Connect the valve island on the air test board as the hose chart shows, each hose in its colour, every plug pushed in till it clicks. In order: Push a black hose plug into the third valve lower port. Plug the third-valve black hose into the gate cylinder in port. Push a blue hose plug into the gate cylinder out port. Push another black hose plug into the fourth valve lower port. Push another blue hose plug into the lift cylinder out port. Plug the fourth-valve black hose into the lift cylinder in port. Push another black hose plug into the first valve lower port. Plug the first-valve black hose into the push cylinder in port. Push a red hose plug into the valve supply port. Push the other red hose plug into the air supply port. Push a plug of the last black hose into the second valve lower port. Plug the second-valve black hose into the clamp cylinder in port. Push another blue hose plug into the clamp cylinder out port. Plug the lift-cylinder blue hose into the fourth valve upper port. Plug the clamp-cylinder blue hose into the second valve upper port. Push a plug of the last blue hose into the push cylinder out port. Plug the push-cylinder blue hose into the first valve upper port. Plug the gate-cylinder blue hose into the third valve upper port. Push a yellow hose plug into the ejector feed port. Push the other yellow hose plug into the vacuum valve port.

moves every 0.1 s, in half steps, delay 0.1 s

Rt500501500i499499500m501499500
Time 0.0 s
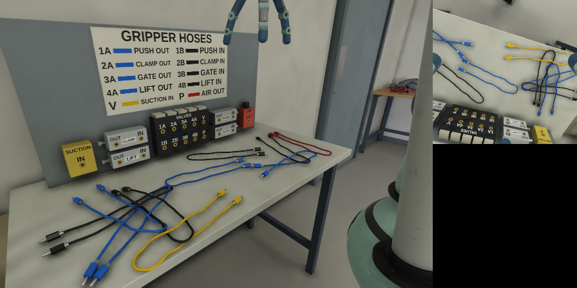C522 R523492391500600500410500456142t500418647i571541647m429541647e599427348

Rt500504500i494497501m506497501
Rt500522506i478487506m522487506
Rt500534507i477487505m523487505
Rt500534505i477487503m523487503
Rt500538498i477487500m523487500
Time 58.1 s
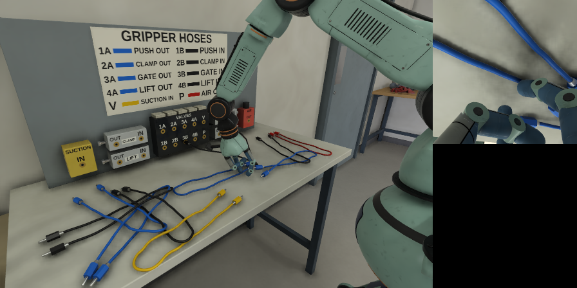C522 R520598425528596504573476564034t500528603i519514647m481511647e545467395

R481500462
R484500463
R484502463
R482500466
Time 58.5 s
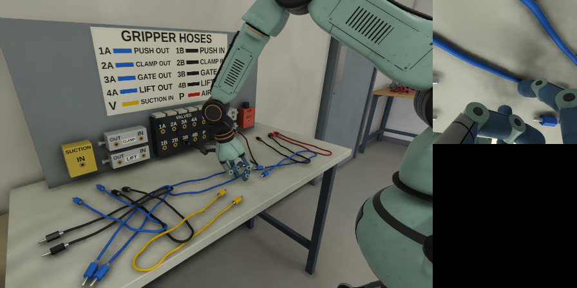C522 R516598417528596504573476564034t500529603i520514647m481511647e543466391

R489490478500500500500
R498476494500498500500
R503452510507488502500
R507436523512476504500
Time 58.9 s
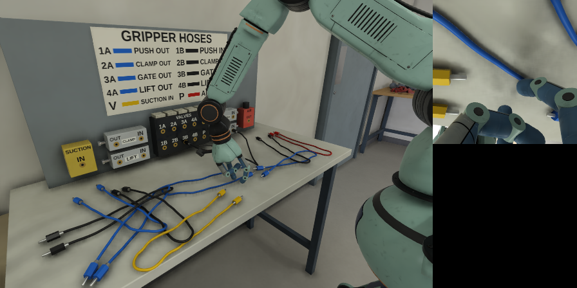C522 R514595413528596505572476564033t500528603i520512647m481511647e542465388

R515444546516470503500
R520462569518468503500
R520478569515472501500
R516486554511478503500
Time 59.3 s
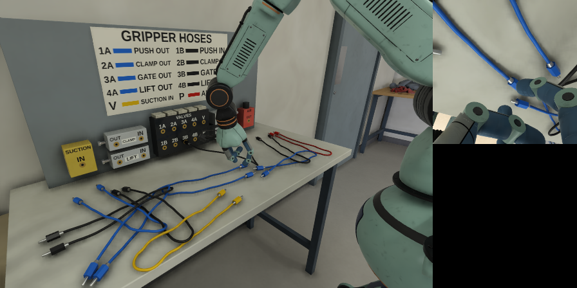C522 R517584422522595521559470575033t500529603i520512647m481511647e550455386

R507492529507488502500
hold
hold
hold
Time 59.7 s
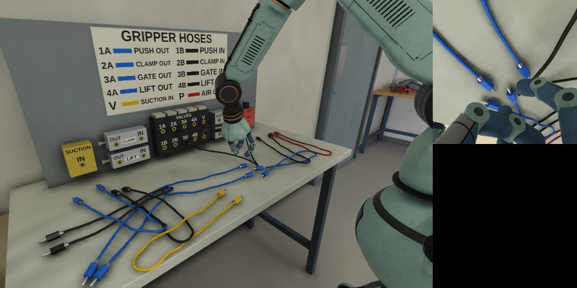C522 R519582430519594528551466579033t500529603i520512647m481511647e553454387

R511526490502524499500
R522550478501550502500
R522560478501556502500
R519558481501552502500
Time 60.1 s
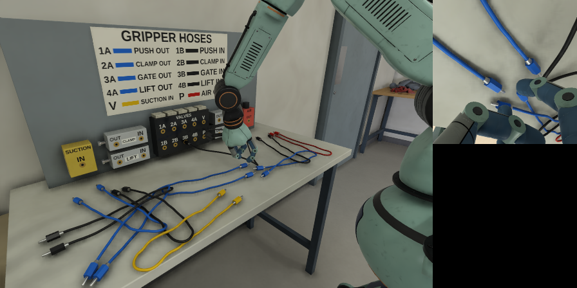C522 R522587427523594524565466568033t500529603i520512647m481511647e550457388

R513550487500532500500
R507538496500510500500
R504522499
hold
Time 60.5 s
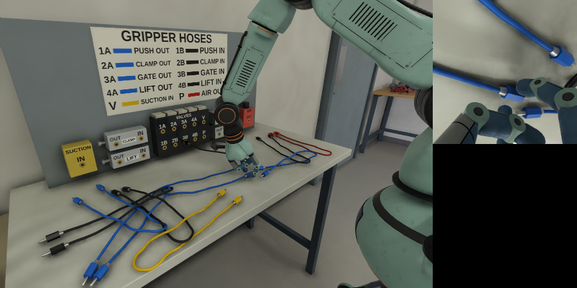C522 R525598425529594518580466550033t500529603i520512647m481511647e545464392

hold
hold
hold
R500504500
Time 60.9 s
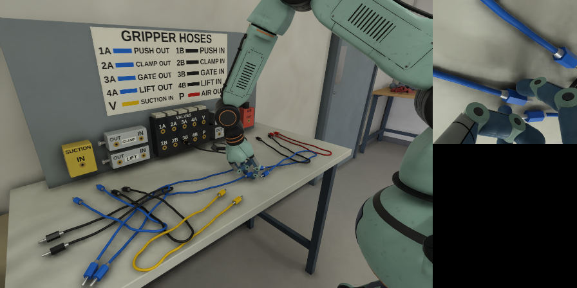C522 R525599425528594518580466550033t500528603i520512647m481511647e545465392

R503510501
R501510502
R500500500m499501500
Ri500499500m498501501
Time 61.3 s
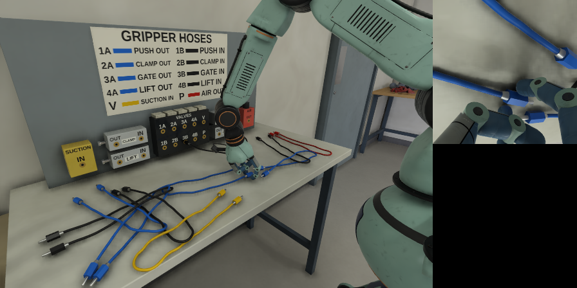C522 R525600424529594518580466550033t500529603i520512647m481511646e544465392

Rm498500501
Rm499500500
hold
Rm500499500
R499498503
Rm500498501
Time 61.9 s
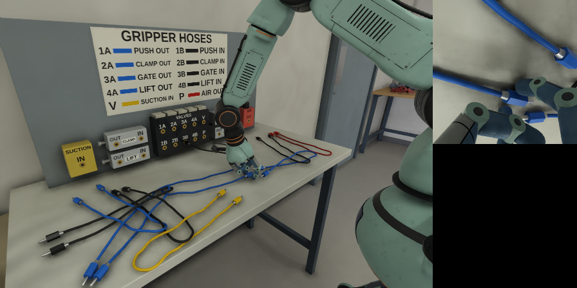C522 R525600425528594518580466550033t500529603i520511646m480512646e545465392

R496498501498502501500m500499500
Rm500501500
Rm500501500
Rm500501500
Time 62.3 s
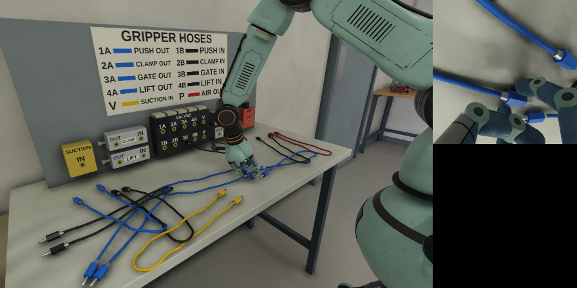C522 R525599425528594517580467550033t500528603i520511646m480511647e545465392

hold
Ri490494500m511494500
Ri481489489m519489489
Ri481489489m519489489
Ri481490488m519490488
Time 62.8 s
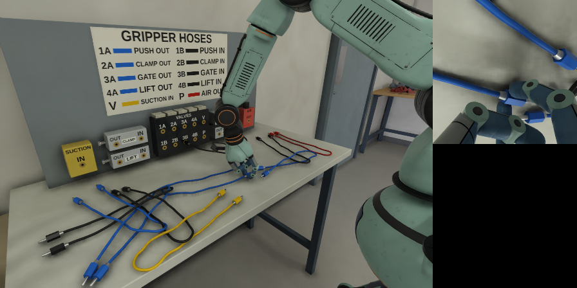C522 R525599425528594517580467550021t500529603i513504644m488505644e545465392

Ri479495487m520494487
Ri478498487m522497487
hold
hold
